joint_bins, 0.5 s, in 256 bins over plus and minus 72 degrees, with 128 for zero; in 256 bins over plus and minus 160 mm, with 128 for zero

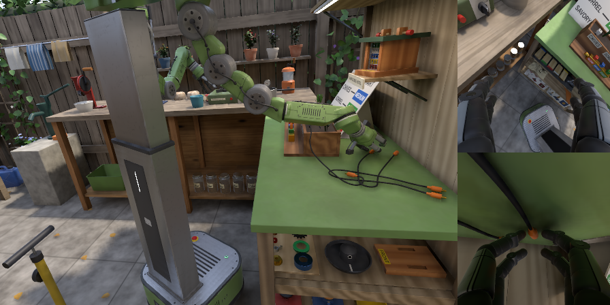R joints 63 21 15 45 59 -57 -136, 479 -704 27, 72 -28 -64, 36 93 0, 24, tips 18 -20 147, 18 21 147, -18 20 147, -18 -20 147. L joints 21 -1 44 85 94 -144 126, 550 223 228, 37 -47 -80, -39 -86 32, 126, tips 18 74 147, 18 -74 147, -18 -74 147, -18 74 147. Torso joints 811. Base. Camera -602 -886 451, 69 61 -38, 63 -77 -9

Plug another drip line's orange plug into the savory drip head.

128 128 128 128 128 128 128 30 128 132 128 128 124 128 128 123 128 128 132 128 128 128 128 128 128 128 128 255 128 128 128 128 128 128 128 128 128 128 128 128 128 128 128 128
